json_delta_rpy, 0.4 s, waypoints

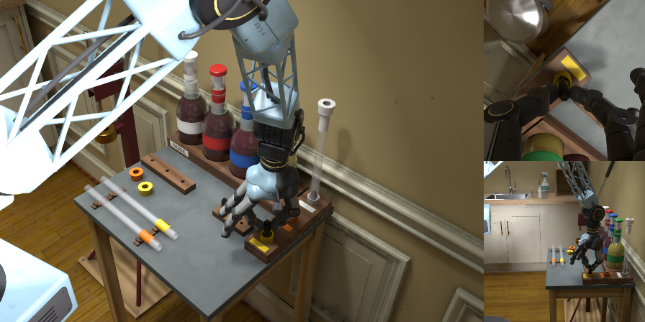R 635 -216 90, -1 3 -100, -50 87 3, 11, tips 0 -19 176, 30 94 176, 0 16 177, -30 103 173. Camera -108 -548 935, 68 37 -63, 49 -87 1

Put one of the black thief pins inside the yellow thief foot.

{"arm": {"position": {"x": 0.6, "y": 1.0, "z": -11.3}, "rotation": {"roll": 0.4, "pitch": 0.4, "yaw": 0.3}, "grip": 0.00, "thumb": {"thumb_x": 0.0, "thumb_y": 5.6, "thumb_z": -1.9}, "index": {"index_x": 0.0, "index_y": -0.1, "index_z": 0.0}, "middle": {"middle_x": 0.0, "middle_y": -8.1, "middle_z": -3.2}, "ring": {"ring_x": 0.0, "ring_y": 4.7, "ring_z": -3.3}}}
